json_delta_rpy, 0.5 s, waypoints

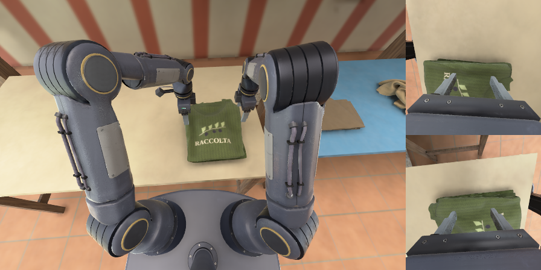R 511 -171 162, 0 -1 -100, -100 -7 0, 80. L 493 78 162, -1 1 -100, 100 8 0, 80. Base. Camera 41 0 732, 52 0 -86, 1 -100 0

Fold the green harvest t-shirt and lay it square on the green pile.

{"right": {"position": {"x": 106.1, "y": -16.0, "z": -20.1}, "rotation": {"roll": 0.5, "pitch": 0.2, "yaw": 0.0}}, "left": {"position": {"x": 103.9, "y": 22.6, "z": -20.0}, "rotation": {"roll": -0.5, "pitch": -0.4, "yaw": -0.5}}}
